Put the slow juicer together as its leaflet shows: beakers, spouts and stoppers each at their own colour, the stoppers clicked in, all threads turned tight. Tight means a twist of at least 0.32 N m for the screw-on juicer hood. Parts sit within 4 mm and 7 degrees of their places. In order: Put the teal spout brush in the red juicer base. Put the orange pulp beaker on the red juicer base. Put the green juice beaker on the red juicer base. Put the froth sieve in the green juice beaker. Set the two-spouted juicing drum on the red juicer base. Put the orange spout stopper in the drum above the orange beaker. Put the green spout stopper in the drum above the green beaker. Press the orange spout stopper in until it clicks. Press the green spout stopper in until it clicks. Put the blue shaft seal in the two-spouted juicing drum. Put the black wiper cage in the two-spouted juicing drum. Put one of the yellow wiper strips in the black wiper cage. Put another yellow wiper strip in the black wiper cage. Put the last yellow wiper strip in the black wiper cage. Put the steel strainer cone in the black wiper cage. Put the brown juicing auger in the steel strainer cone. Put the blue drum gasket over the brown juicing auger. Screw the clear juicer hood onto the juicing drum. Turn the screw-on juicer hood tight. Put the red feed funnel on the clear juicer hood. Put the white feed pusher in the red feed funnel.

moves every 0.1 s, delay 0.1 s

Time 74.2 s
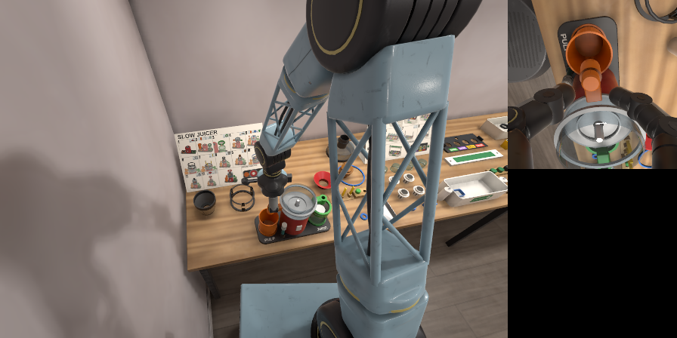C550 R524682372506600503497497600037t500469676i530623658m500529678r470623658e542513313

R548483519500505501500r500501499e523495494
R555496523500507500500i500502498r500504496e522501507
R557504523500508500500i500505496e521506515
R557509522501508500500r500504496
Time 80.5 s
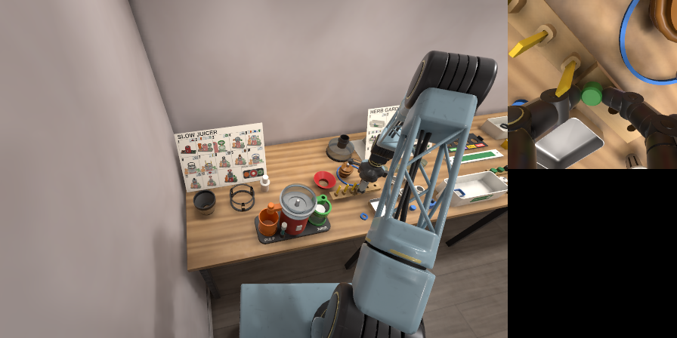C550 R633727419502600504551495586020t500475676i530594676m500519677r470601674e601561360

hold
Rr500498501
R499500500r500497501
R499505500
R500511500
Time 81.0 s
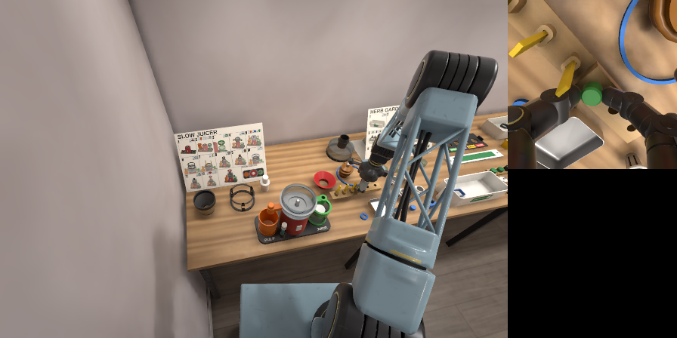C550 R633727419502600504551495586020t500475676i530594676m500519677r470596676e601562360

R500514500
R500514499
R500511499
R500507500
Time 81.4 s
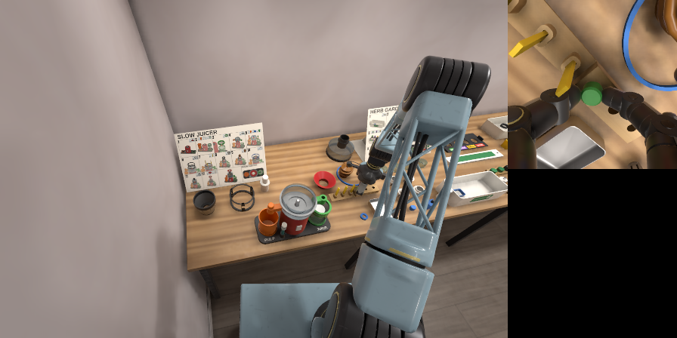C550 R633733419502600504551495586020t500475676i530594676m500519677r470594676e603566362

hold
hold
hold
R500500500500501500500t500506498m500494498
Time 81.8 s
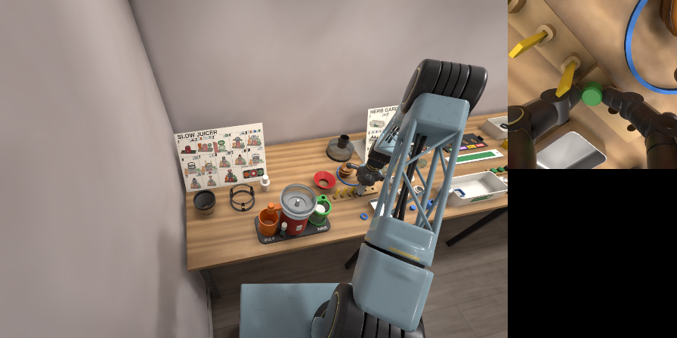C550 R633734419502600504551495586020t500475676i530594676m500519677r470594676e603566362

Rt500501500m500499500
Rt500499500m500501500
hold
Rt500498500m500501500
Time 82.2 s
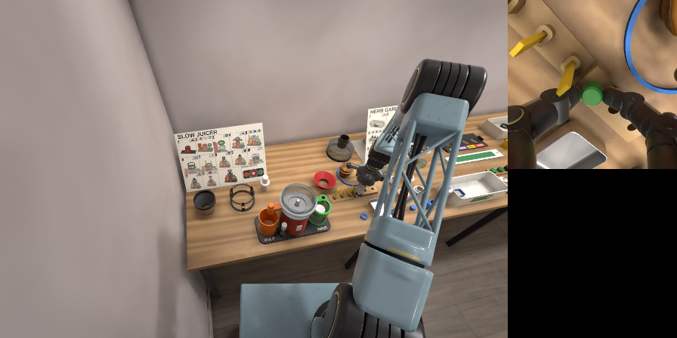C550 R633734419502600504551495586022t500475676i530594676m500521677r470594676e603566363

Rt500498500
Rt500495500m500504500
Rt500495500i500514493m500509500r500515492
Ri500520489m500507500r500520489
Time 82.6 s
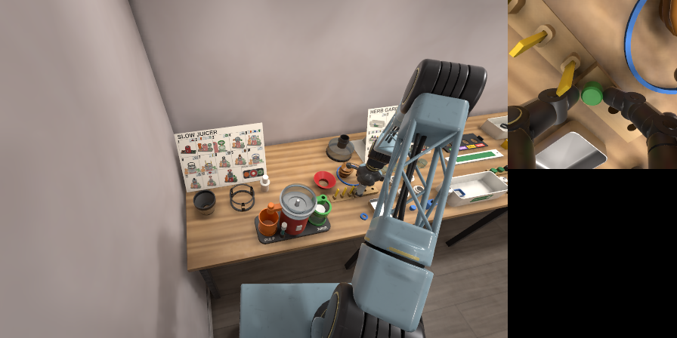C550 R633734419502600504551495586028t500472676i530594676m500523677r470594676e603566363

Ri500522486r500522487
Ri500516489r500517488
Rt500499500i500512491m500501501r500511491
Ri500507494r500507494
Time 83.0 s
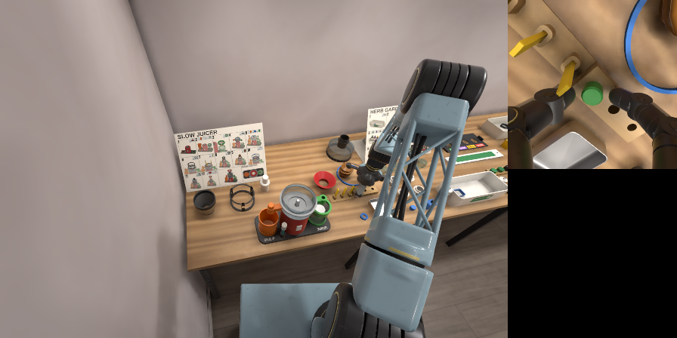C550 R633734419502600504551495586036t500469676i530619662m500529677r470619662e603566363

Ri500504497
hold
R501500502
R503500504
